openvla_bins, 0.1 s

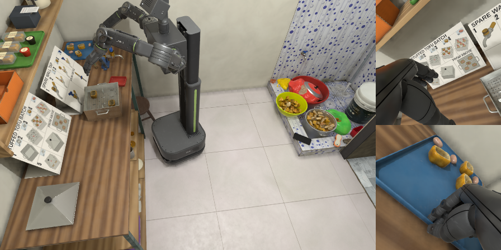R -756 -655 2064, 0 60 80, -99 9 -7, 1, tips 13 31 105, 21 45 106, 5 45 106, -9 34 56, -18 33 50. L -474 -291 1261, 0 60 80, 91 -34 25, 81, tips 13 10 103, 18 -89 104, 3 -90 105, -11 -90 102, -24 -88 86. Base. Camera 1266, 0 -60 -80

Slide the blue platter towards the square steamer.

129 128 128 128 128 128 0 128 129 127 127 127 128 128 126 127 128 128 128 128 128 128 128 128 128 128 128 128 255 128 128 128 128 128 128 128 128 128 128 128 128 128 128 128 128 128 128
